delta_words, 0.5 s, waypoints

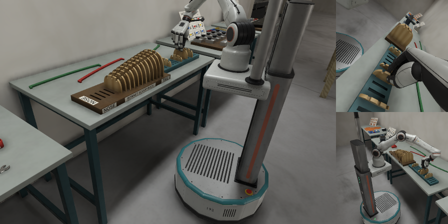R 126 471 1732, 0 100 0, -56 0 -83, 3, tips 21 54 176, 34 78 179, 9 78 178, -14 57 87, -30 57 78. Base. Camera 1381, 3 51 86, 100 -6 0

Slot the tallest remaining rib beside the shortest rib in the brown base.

R left 9 up 61 near 15 tipaway 0 close 3t502515495i497492497m499495497r499502494l500502495 B500500500
